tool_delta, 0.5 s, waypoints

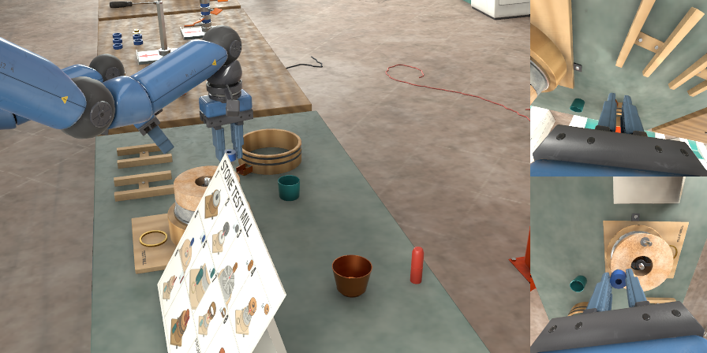R -97 614 1250, 0 100 0, -92 0 -40, 27. L -258 681 1439, 44 88 19, -39 0 92, 14. Base. Camera 805, -2 47 88, 100 4 0

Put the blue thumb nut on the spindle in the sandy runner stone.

R499505497501500500494 L503501496500500500500 B498501500
